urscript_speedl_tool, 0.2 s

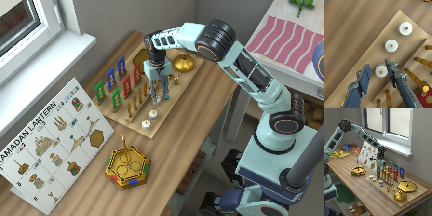R -1 1149 900, 6 99 -12, -91 0 -42, 39. Base. Camera 1242, 1 81 59, 100 -1 0

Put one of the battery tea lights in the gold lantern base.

speedl(in_tool([-0.019, 0.003, -0.013, 0.09, 0.00, -0.68]), a=5)
rq_move(156)
set_base([0.000, 0.000, 0.00])
